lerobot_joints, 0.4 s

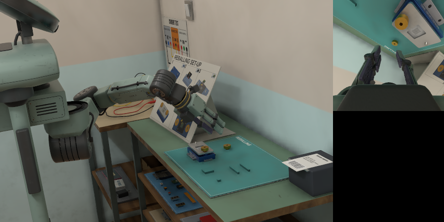R joints -76 92 70 136 -67 -87 83, 700 71 102, 67 9 -74, -49 81 -34, 40. Torso joints 574. Camera 111 -1446 638, 26 92 -27, 95 -30 -11
{"j1.pos": -76.2, "j2.pos": 91.6, "j3.pos": 69.5, "j4.pos": 136.2, "j5.pos": -67.0, "j6.pos": -86.5, "j7.pos": 83.3, "grip.pos": 33, "t1.pos": 573.8}

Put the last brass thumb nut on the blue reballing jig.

{"j1.pos": -71.3, "j2.pos": 82.3, "j3.pos": 68.4, "j4.pos": 130.9, "j5.pos": -59.8, "j6.pos": -92.9, "j7.pos": 39.9, "grip.pos": 33, "t1.pos": 576.7}
